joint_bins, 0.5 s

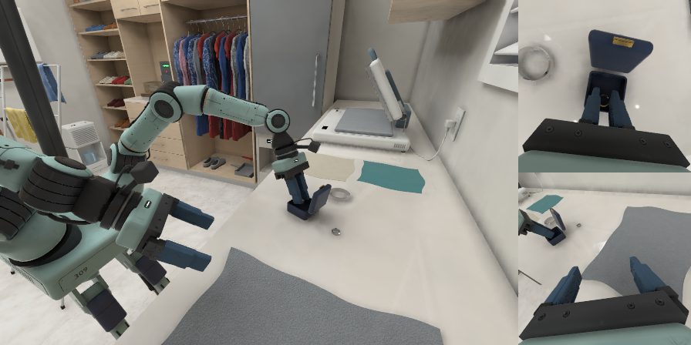R joints -18 8 -7 111 41 10 110, 469 -78 124, 69 44 -58, 54 -84 0, 88. L joints -26 40 -54 66 37 55 128, 557 242 41, 40 -17 -90, -38 -93 0, 20. Torso joints 274. Camera 692 -311 407, -39 80 -45, 91 42 -3

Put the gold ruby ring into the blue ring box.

128 128 128 128 128 128 128 239 129 129 130 130 129 125 126 43 128
